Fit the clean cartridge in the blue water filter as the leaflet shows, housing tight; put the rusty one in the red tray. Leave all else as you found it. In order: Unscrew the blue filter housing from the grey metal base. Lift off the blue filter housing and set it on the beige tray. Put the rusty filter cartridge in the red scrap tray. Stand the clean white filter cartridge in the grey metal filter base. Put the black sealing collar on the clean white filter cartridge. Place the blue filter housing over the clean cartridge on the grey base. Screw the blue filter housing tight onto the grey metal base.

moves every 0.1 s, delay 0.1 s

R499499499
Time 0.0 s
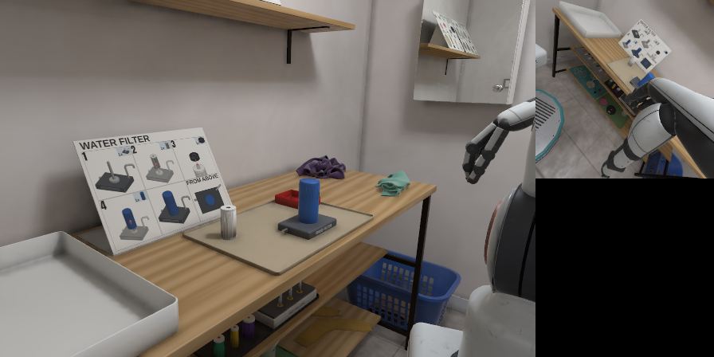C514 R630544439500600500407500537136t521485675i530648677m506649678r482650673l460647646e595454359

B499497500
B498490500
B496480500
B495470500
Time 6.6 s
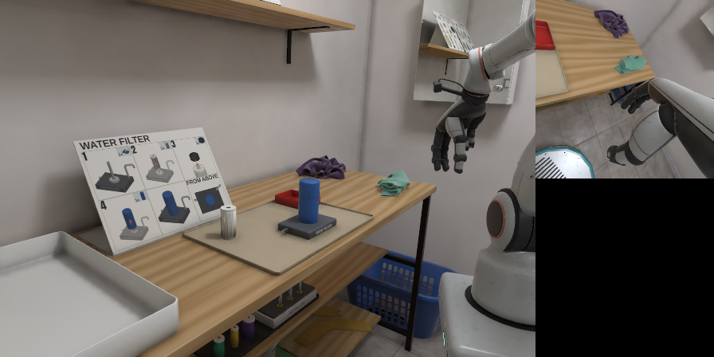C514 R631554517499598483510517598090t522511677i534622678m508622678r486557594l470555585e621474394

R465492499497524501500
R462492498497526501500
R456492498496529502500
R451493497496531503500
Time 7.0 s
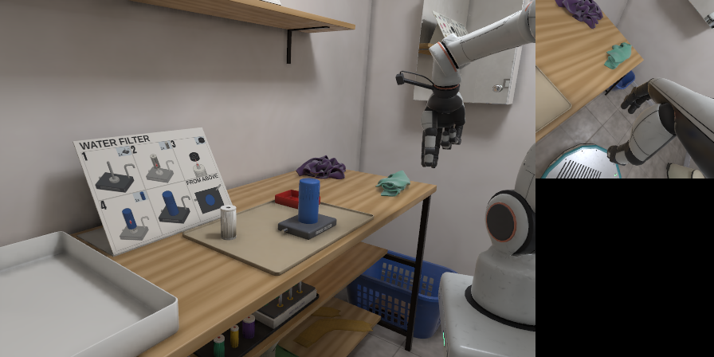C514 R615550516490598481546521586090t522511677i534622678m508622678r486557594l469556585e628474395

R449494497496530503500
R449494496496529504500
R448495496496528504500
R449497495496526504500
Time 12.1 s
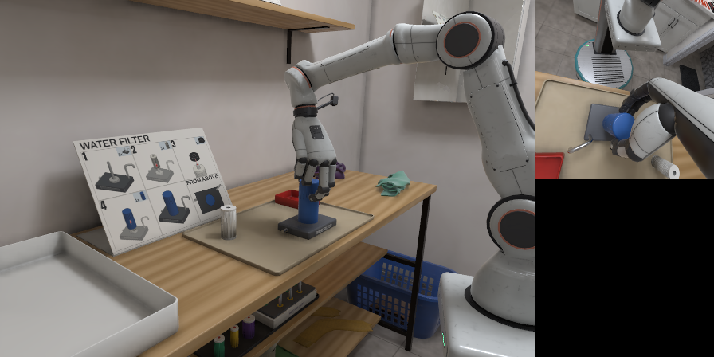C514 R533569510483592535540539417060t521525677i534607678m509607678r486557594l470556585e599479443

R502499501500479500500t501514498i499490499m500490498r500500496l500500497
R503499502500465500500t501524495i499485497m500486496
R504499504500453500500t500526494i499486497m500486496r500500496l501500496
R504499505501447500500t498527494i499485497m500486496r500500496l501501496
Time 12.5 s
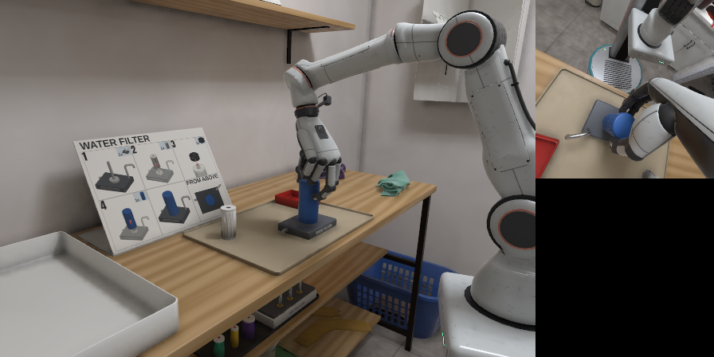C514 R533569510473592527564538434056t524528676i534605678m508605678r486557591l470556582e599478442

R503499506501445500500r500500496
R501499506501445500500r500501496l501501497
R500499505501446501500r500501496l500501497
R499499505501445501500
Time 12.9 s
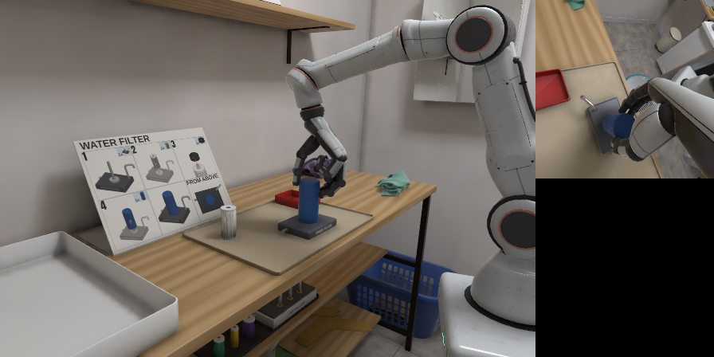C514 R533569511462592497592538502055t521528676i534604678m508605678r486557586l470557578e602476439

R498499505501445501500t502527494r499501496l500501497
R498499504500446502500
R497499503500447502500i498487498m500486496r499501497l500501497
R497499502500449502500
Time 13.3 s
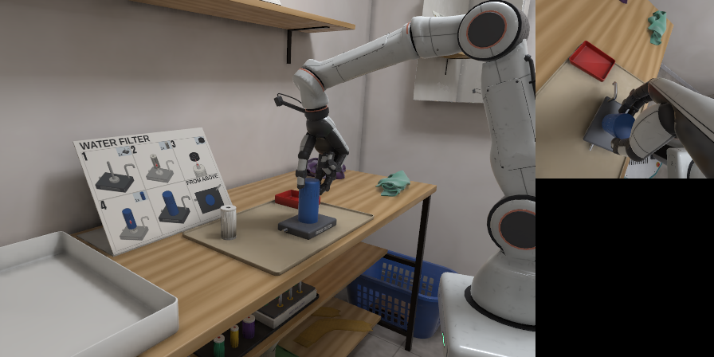C514 R533569511477592469560538570056t521527676i534603678m508605678r486558582l470558574e606475436

R496499501499451502500r500502499
R497500501499455502500
R497500500499456503500r500502499
R497499499498457502500
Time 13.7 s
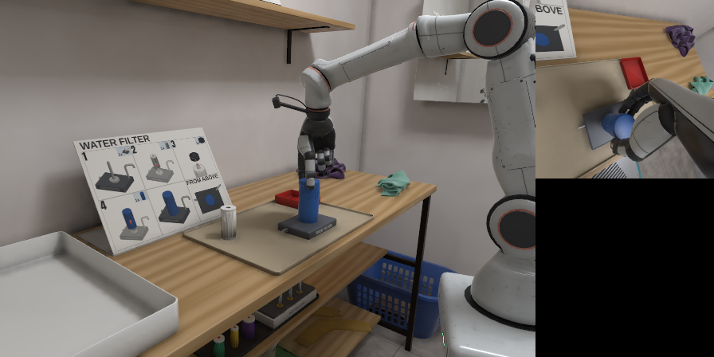C514 R532569511505592462495538592056t522526677i534603678m508604678r486560580l469559572e608474435

R497500498498458501500
R498500498498459501500
R498500498497459501500
R498500497497459500500
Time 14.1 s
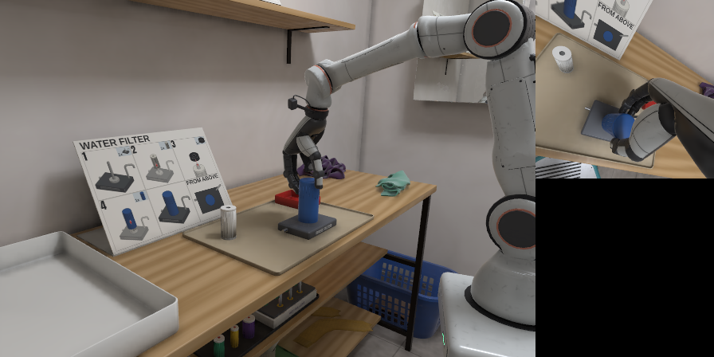C514 R532568511527592473440538570056t522527677i534603678m508604678r486561580l469559572e608474436

R499500497497459500500
R500500496497458500500
R501500496497458499500
R501500496498458499500
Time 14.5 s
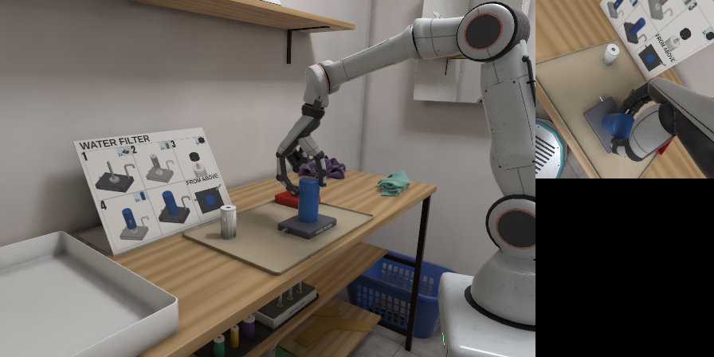C514 R531568510537592493410538520056t523527677i534603678m508604678r486561580l469559572e606475439

R501500496498457498500
R502500496498456498500t498528494m500488497
R503500497498455498500
R504500497499455498500
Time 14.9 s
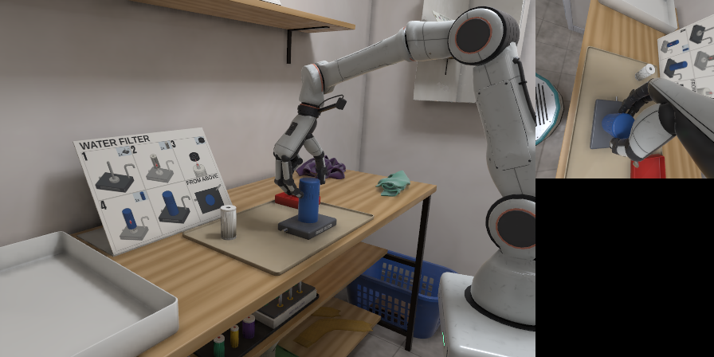C514 R531568510533593518417538460056t523527677i534603678m508604678r486561580l469559572e603477442

R504500498500455497500
R504500499500453497500
R504501499500456497500
R503501500500464497500
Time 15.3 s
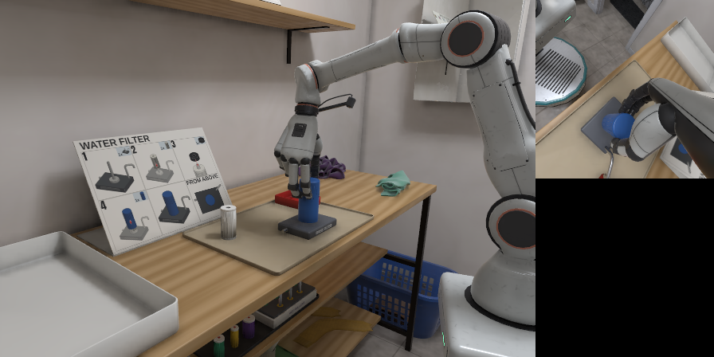C514 R532568509513593536463538415056t522527676i534604678m508605678r486561580l469559572e601478443

R502501500501474497500
R501501500501487498500
hold
hold
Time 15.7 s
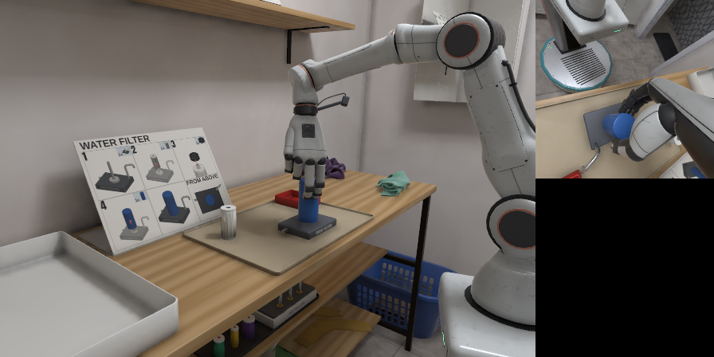C514 R532568509498593537501537407055t521527676i534603678m508605678r486561580l469559572e599479444

Rt500525495i498488498
R499501500502502499500t500511498i499495499m500495499
R499501500502503499500t500499500i500501500m500501500
R499501500502505499500i500501500
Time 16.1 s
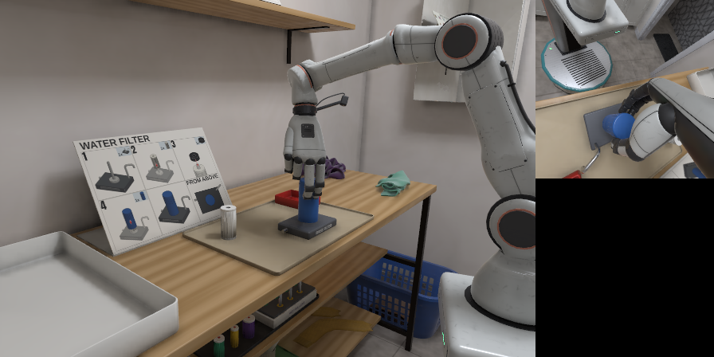C514 R532568509499593537501537407056t521527676i534604678m508605678r486561580l469559572e599479444

R499500500502512500500t500499500i500501500m500502500
R498498500501521500500t500498500i500502500m500502500
R497496500501534500500t500496500i500503500m500504500
R496495501501544500500t500493500i499508500m500507500r500500504l501498505
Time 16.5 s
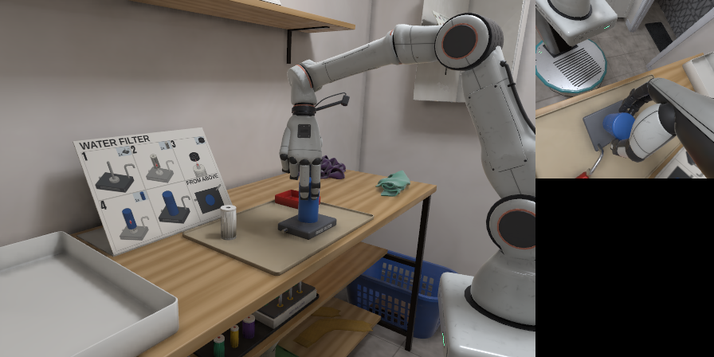C514 R532568510507592538485538409061t521525677i534607678m508607678r486561580l469559572e599479444

R497494502501547501500t500495500m500505500r500498505l500498505
R498495502501546501500t500498500i500504500r500497510l501498508
R498496502501546501500
R499497503501544502500i500499500r500500505l500500504
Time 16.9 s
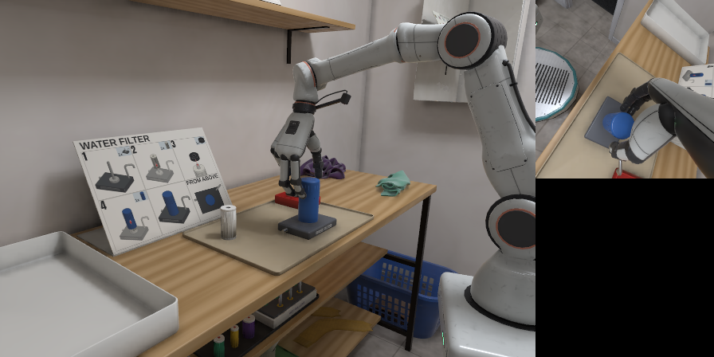C514 R532566510531592525431540440074t521519677i534614678m509614678r486558586l469557578e601478444

R500498503502544502500r500500503l500500502
R501498503502543501500r500500503l500500502
R500498503501542501500
R501499503501543501500r500499501l501499502
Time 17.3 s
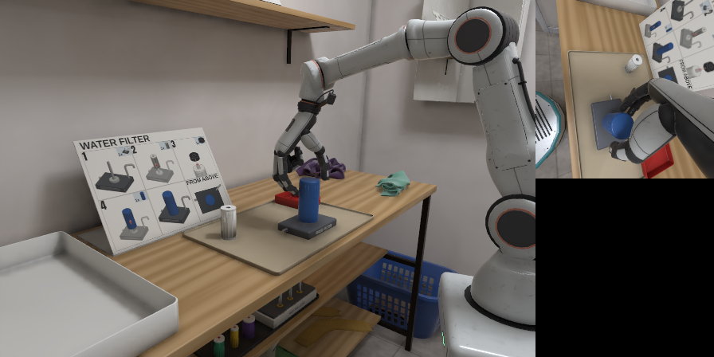C514 R532566511540592501408540497073t521519677i534613678m509614678r486558592l469556583e604477441

R502499503502542501500
R503499502502541500500
R503498502501542500500
R504499502501542500500
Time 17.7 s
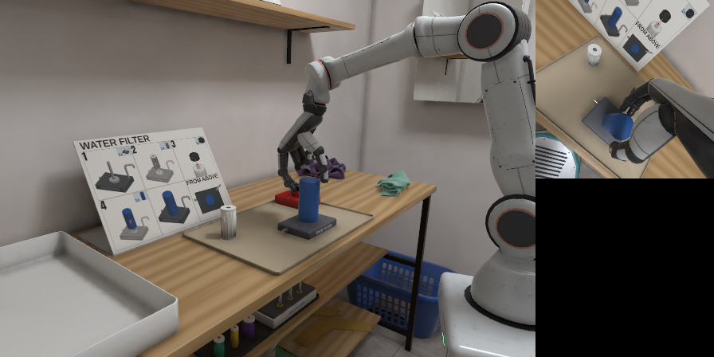C514 R532566511532592477425540553073t521519677i534613678m509614678r486557593l470555585e607475438

R505499502501542500500
R505499501501543499500
R505499500501543499500
R505499499501544499500
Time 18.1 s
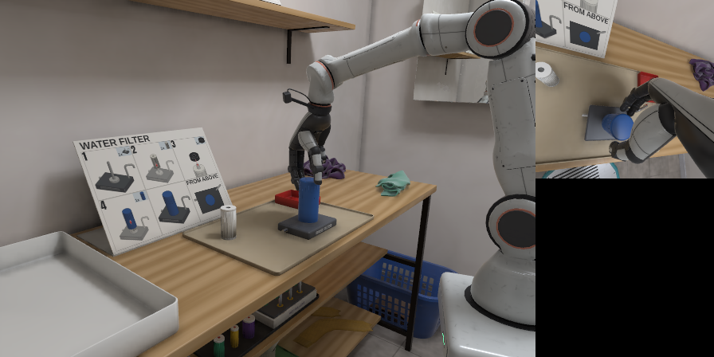C514 R532566511511592462473540588073t521519677i534613678m509614678r486557593l470555585e609474435

R505499498501547499500
R505499498500548498500
R505500497500549499500
R505500496500552499500
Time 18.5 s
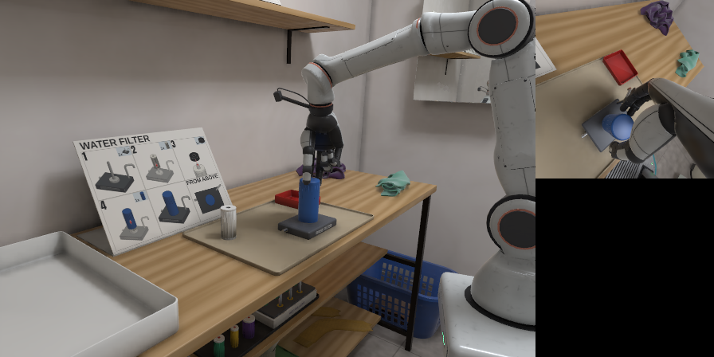C514 R533565511483592464537539584073t521519677i534613678m509614678r486557593l470555585e608474434

R505500494500554499500
R503500494499554498500
R502500494499555499500
R501500494499554499500
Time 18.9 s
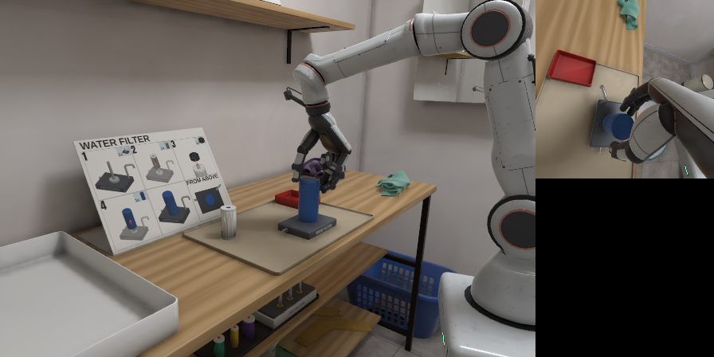C514 R533565511463592488587539531073t521519677i534613678m509614678r486557593l470555585e605475436

R500501493499555499500
R499502493499555500500
R498504494499554500500
R498505495499551500500
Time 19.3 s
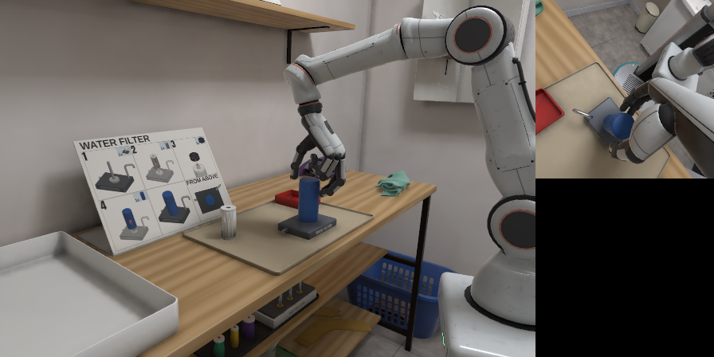C514 R533566510466592520581539457073t521519677i534613678m509614678r486557593l470555585e601477439

R498504497499541501500
R499503497499531501500
R500501498499516501500
hold
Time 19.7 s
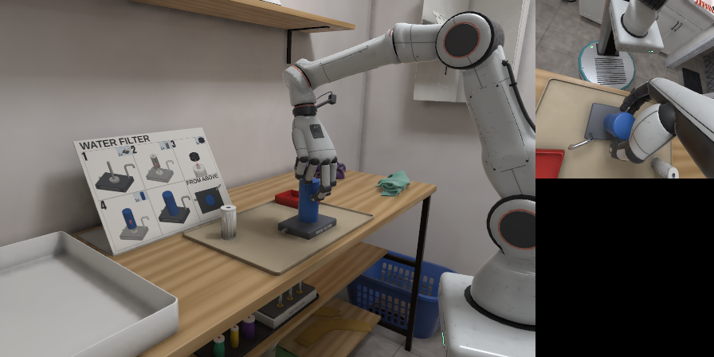C514 R533568510485592536539539416073t521519677i534613678m509614678r486557593l470555585e598479443

R501499499500500501500
hold
hold
Rt500503500i500497500m500497500
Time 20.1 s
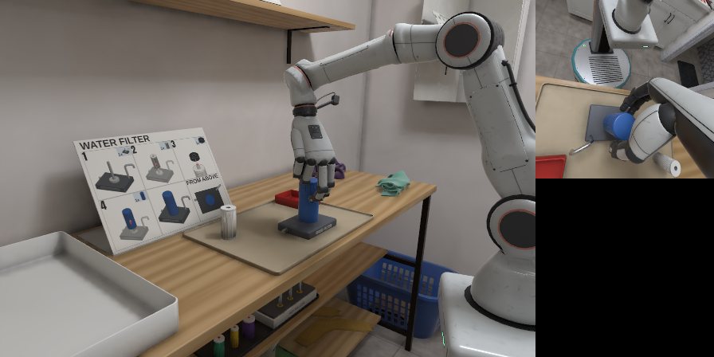C514 R533568510486592536535539415073t521519677i534613678m509614678r486557593l470555585e599479443

R501499500500499500500t500505500i500495500m500495500
R501499500500498500500t500505500i500495500m500495500
R501499499500498500500t500504500i500495500m500495500
R501499499500498500500t500504500i500495500m500495500
R501499500500497500500t500504500i500495500m500495500
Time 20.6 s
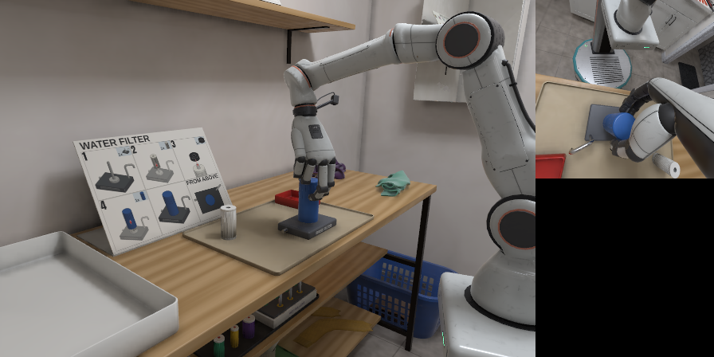C514 R533568510485592536537539416062t521524677i534608678m508608678r486557593l470555585e599479443

R501499500500496500500i500498500m500498500
R501499500500495500500t501514498i499494499m500494498r500501497l500501497
R501499501500488500500t501524495i499489497m500489496r500500496l501500496
R502499501500479500500t502527494i499487497m500487496r500500496l501501496
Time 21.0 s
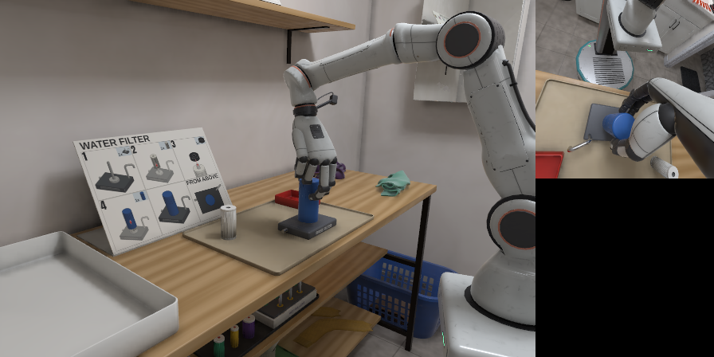C514 R533568510483592534542539418058t522526677i534606678m508606678r486557593l470556584e599479443

R504499502500466501500t501527494i499485497m500485496r500500496l501501496
R504499503500453501500r500500496
R504499504501447500500r500501496l500501497
R502499505501446500500r499501496l500501497
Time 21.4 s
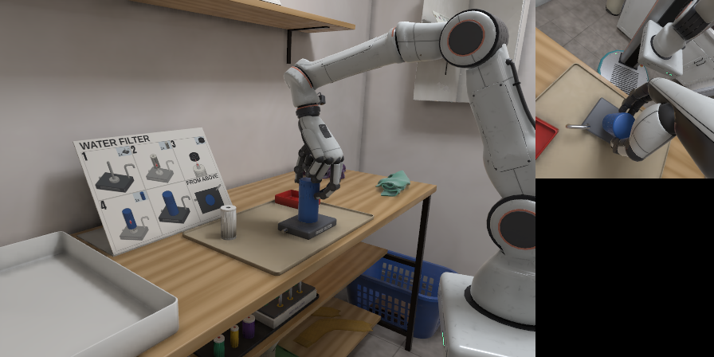C514 R533568510467592520576538448056t521528676i534605678m509606678r486557587l470557578e600478441

R501499505501446500500
R500499505501446501500r499501496l500501497
R499499505501446501500
R498499505500446501500t503527495i498486498r500502497l500501497
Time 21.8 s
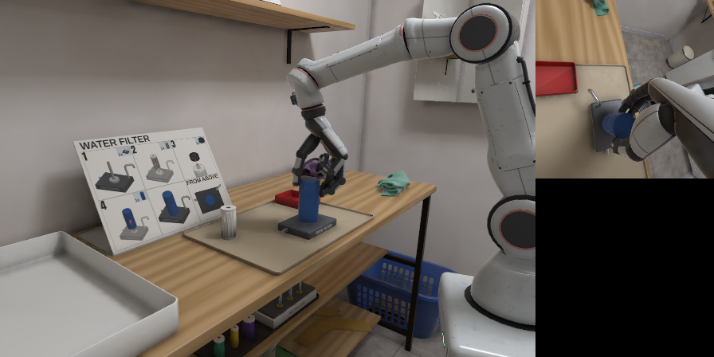C514 R533568510463592490590538521056t521528676i534604678m509606678r486558583l469558575e603476437

R497499504500446502500
R497499503500447502500
R496499502500449502500t503528494r499502499
R496499501500451502500
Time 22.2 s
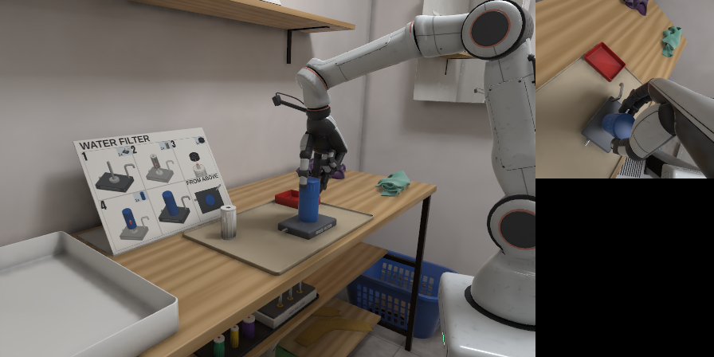C514 R533568511483592465545539581056t521527677i534604678m509605678r486560580l469559572e607474435

R496499500499454502500
R496500499499457502500
R496500499498457502500
R497500498498458501500
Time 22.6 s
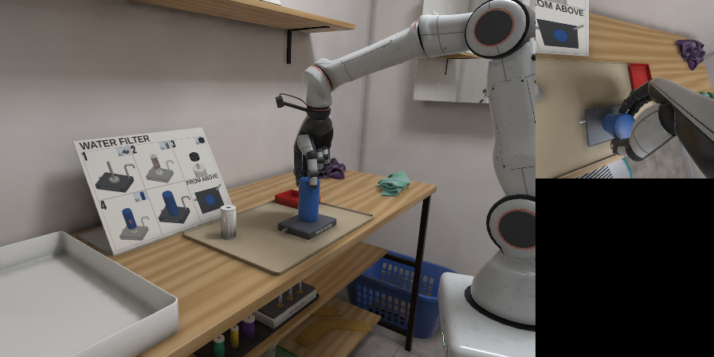C514 R532568511510592463480538590056t521526677i534603678m508604678r485561579l469559572e608474435

R497500497498459501500
R497500497498459501500
R498500496497459500500
R498500496497459500500
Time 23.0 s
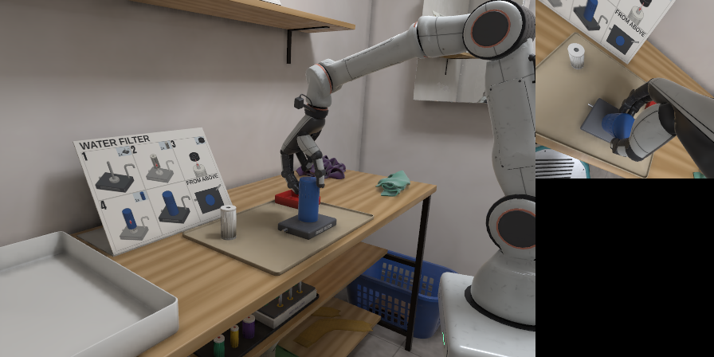C514 R532568511530593477429538559056t522526677i534603678m509604678r485561579l469559572e608475436

R499500496498459500500
R500500495498458499500
R500500495498458498500
R501500495498457498500
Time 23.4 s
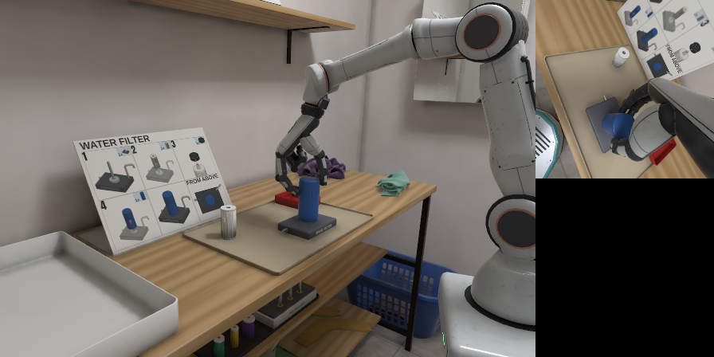C514 R531568510538593500408538505056t523526677i534604678m509604678r485561579l469559572e606476439

R502500495498456498500
R503500496498456498500
R503500496498455497500
R504500497499454497500
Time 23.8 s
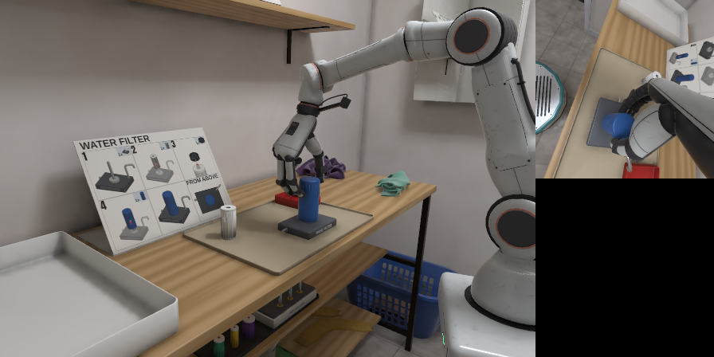C514 R531568510529593524425538446056t523527677i534604678m509604678r485561579l469559572e603477442

R505500497500454498500
R505500498500456498500
R504500499500464497500
R503500500500474497500
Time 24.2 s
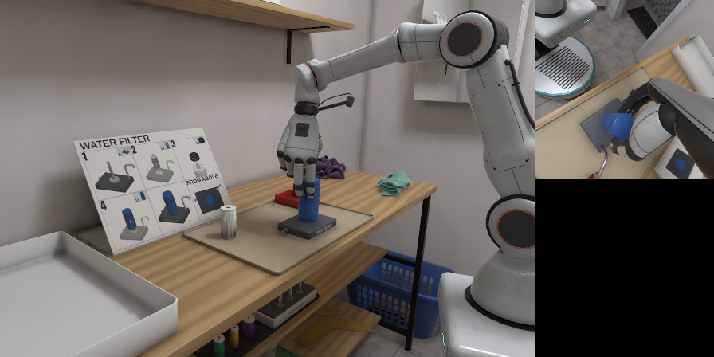C514 R532568509506592537478538410056t522527677i534604678m508604678r485561579l469559572e600478443

R502500500501487497500t500528493
hold
hold
Rt500518497i499491499m500491498
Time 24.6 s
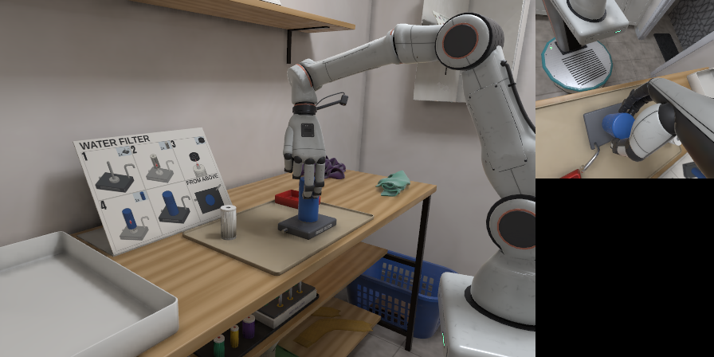C514 R532568509499593538501538407056t522527676i534604678m508605678r485561579l469559572e599479444

R500500500502501500500t500504500i500498500m500498500
R500500500502502500500t500499500i500501500m500501500
R500500500502505500500t500499500i500501500m500502500
R499500500502512500500t500498500i500502500m500502500
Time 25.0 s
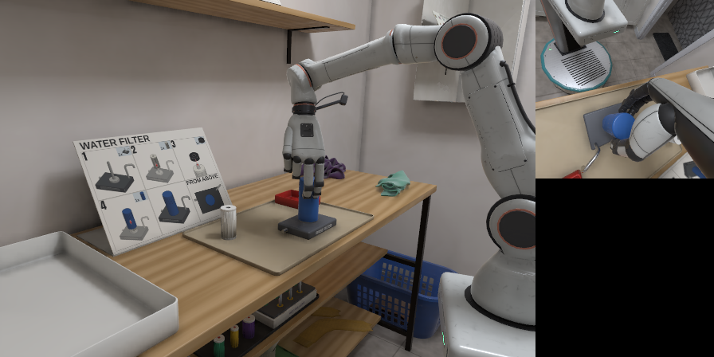C514 R532568509500593538500538407058t522525677i534605678m508605678r485561579l469559572e599479444

R498498500501521500500i500502500m500502500
R498495500501533500500t500494500i499507500m500507500r500499502l500499502
R497494501501543500500i499508500r501495505l501496504
R497494502501547501500r500497508l500499506
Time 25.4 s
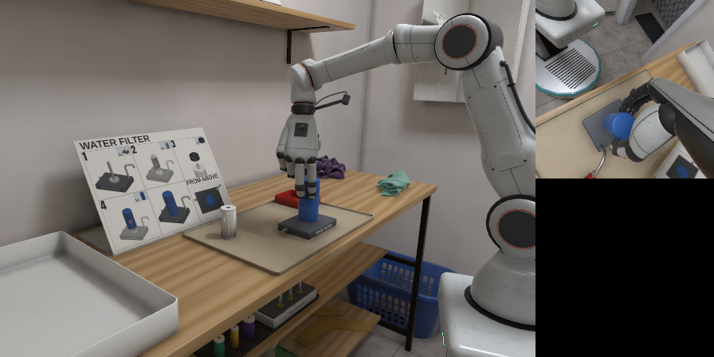C514 R532567510513592537471539413065t521523677i534609678m508609678r485560580l469559572e599479444

R497495502501547501500t500499500i500501500l501499504
R498495502501546501500r500500504l500501505
R499497503501544502500r500500503
R500498503501544502500r500500503l501500502
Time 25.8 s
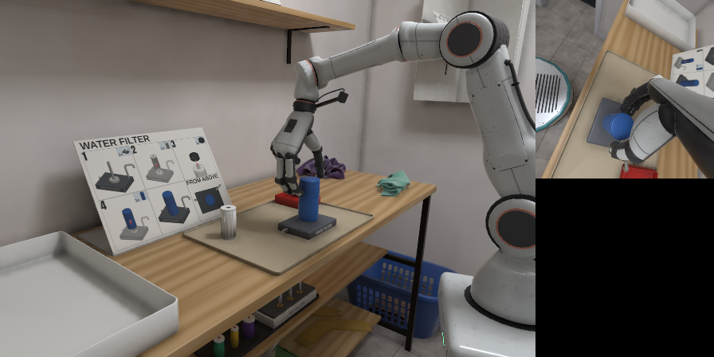C514 R531565510535592519421540453074t521519677i534614678m508614678r486557588l469557579e601478443

R501498503502544501500r500500503l501500502
R501498503502542501500r500500503
R502498503502542501500r500500503l500499502
R502499504502542501500
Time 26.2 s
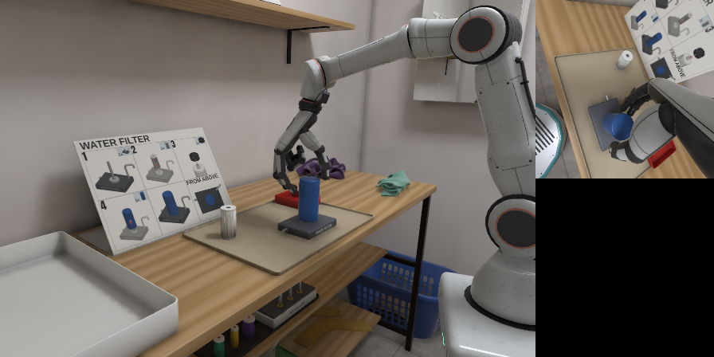C514 R531565510539592494409540512074t521519677i534614678m509614678r486557592l469557582e605476440

R503499503501542500500
R503499502501542500500l501499501
R504499502502542500500
R504498501502542500500
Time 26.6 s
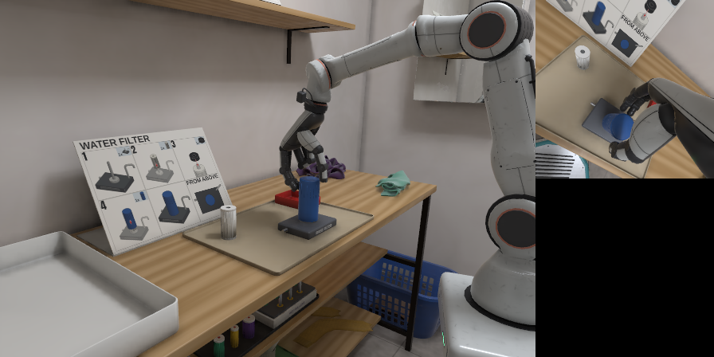C514 R532565511528592471435540564074t521519677i534614678m508614678r486557594l469556584e607475437

R505499501501542499500
R505499500501543499500
R505499499501544499500
R506499498500546499500
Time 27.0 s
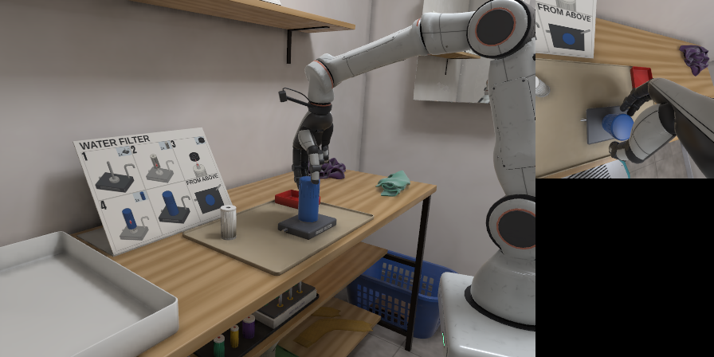C514 R532565511504592461488539591074t521519677i534614678m508614678r486557594l470555584e609474434

R506500498500548499500
R505500497500551499500
R505499496500553498500
R504500495500554498500
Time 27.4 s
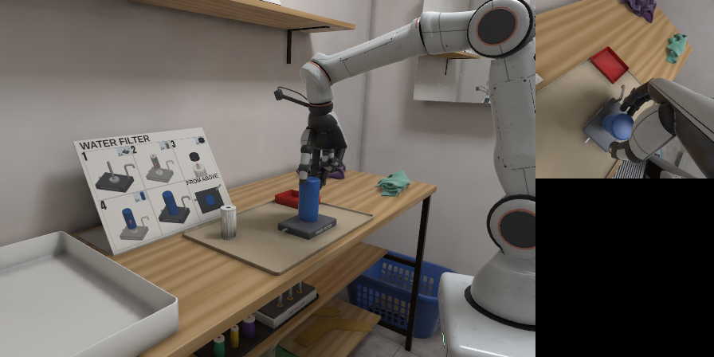C514 R532565511476592469553540575074t521519677i534614678m508614678r486557594l470555584e608474434

R503500494499555499500
R502500493499554499500
R501500494499555499500
R500502494499555499500
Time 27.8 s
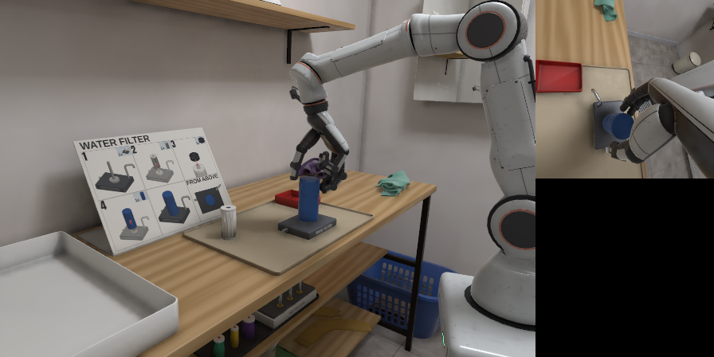C514 R533565511461592497591539510074t521519677i534614678m508614678r486557594l470555584e604475436

R499502494499554500500
R498504494499554500500
R498505495499551500500
R498504496499540501500
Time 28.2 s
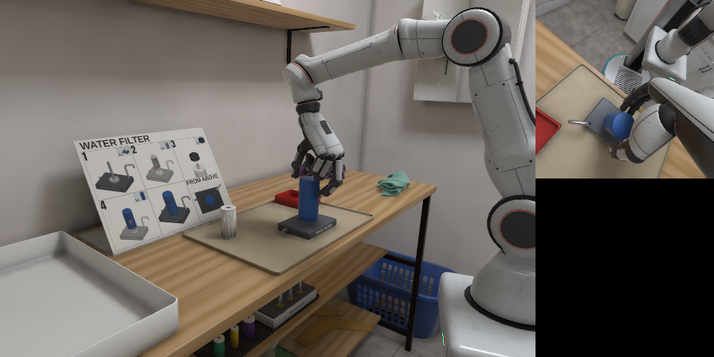C514 R533566510471592527569539439074t521519677i534614678m508614678r486557594l470555584e600478441

R499502497499529501500
R500500498500515501500
hold
R501499499
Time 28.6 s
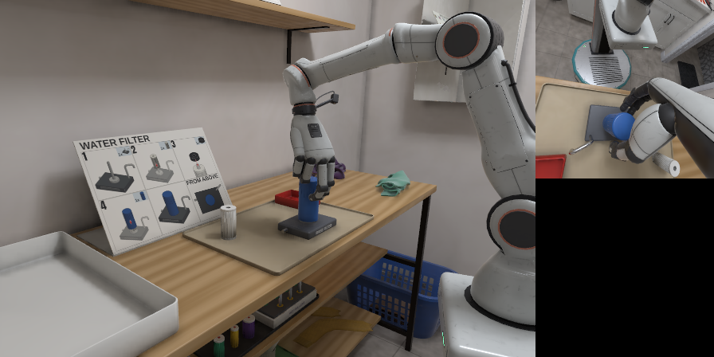C514 R532568510486592536535539415074t521519677i534614678m508614678r486557594l470555584e598479443

hold
Rt500504500i500496500m500497500
Rt500505500i500495500m500495500
R501499500500498500500t500505500i500495500m500495500
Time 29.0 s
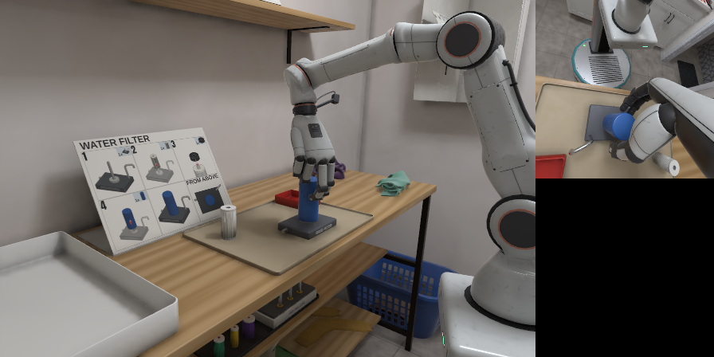C514 R532567509485592536535539415072t521520677i534613678m508613678r486557594l470555584e599479443

Rt500504500i500494500m500495500
R501499499500498500500t500504500i500494500m500495500
R501499499500498500500t500504500i500494500m501495500
R501499500500497500500t500501500i500498500m501500500
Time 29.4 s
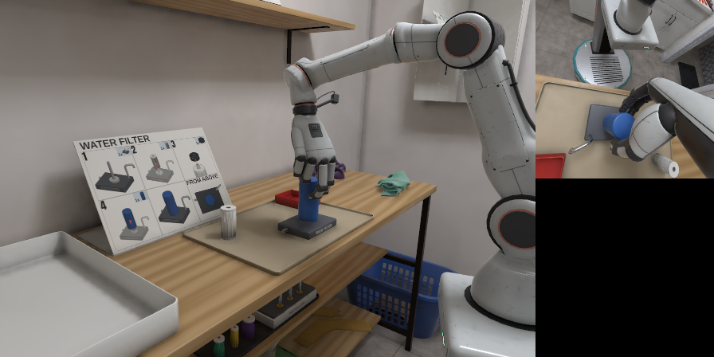C514 R532567509485592536537539416060t522525677i534606678m508607678r486557594l470555584e599478443

R501499500500497500500t500511498i499494498m500496498r500500498l500500498
R501499500500494500500t501522496i499489498m499491497r500500496l501500496
R502499501500487500500t502528494i498486497m499487496r500500496l501501496
R503499501500478500500t502526495r500500496l501501496
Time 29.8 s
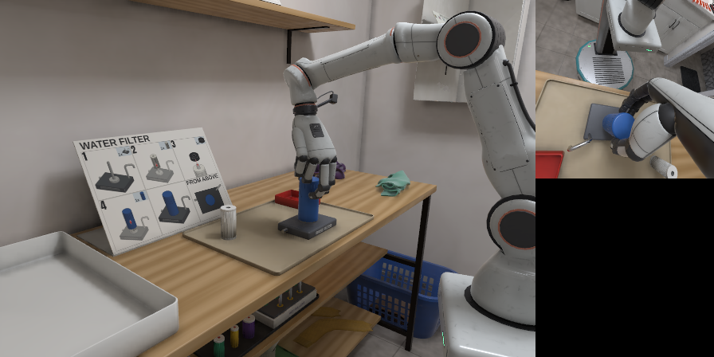C514 R532567510482592534542539418057t522527676i534605678m509605677r486557592l470555582e599478442

R504499502500464500500t502527494i498484497m500486496r500500496l501501496
R504499503500453500500r500501496
R503499504500448500500r500501496l500501497
R503499505501446501500i499485497r500501496l500501497
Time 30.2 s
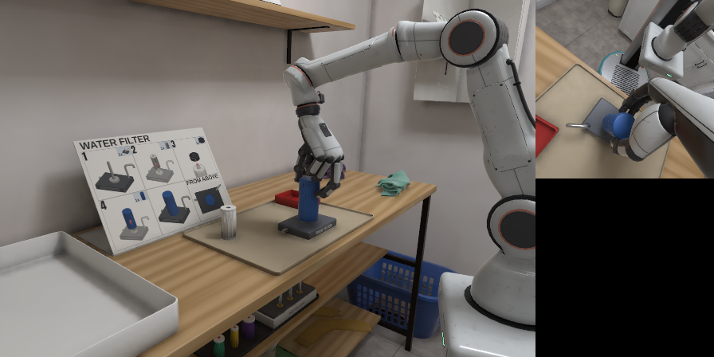C514 R533567510468592520577538449056t521527676i533605678m508605677r486557586l470557577e600478441

R502499506501446501500
R500499506501446500500r500501497l500501497
R499499505501445500500
R498499505500446501500r499502498l500501498
